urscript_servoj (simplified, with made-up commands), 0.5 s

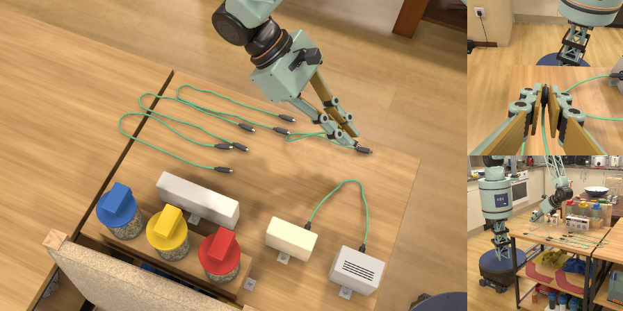R joints -8 65 88 -9 76 -4, 636 39 870, -72 -25 -64, -32 95 -1, 11. Torso joints 229. Base. Camera 381 519 1795, 36 -25 -90, -63 -78 -3
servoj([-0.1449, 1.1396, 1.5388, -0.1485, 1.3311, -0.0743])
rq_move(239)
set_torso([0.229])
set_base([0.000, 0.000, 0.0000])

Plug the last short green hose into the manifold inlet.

servoj([-0.0688, 1.1714, 1.3613, 0.1132, 1.4882, 0.0881])
rq_move(255)
set_base([0.000, 0.000, -0.0001])
